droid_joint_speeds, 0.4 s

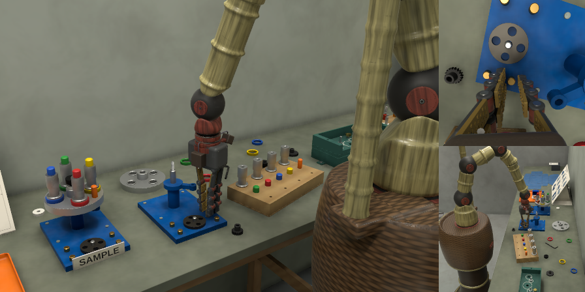R joints -40 17 42 101 0 20 -77, 385 300 39, 0 0 -100, 89 46 0, 19. Torso joints 268. Base. Camera -548 717 618, 84 -40 -37, -43 -90 1

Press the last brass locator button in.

[0.00, -0.03, -0.01, 0.02, 0.00, 0.03, 0.00, 0.86, 0.000, 0.000, 0.000, 0.000]
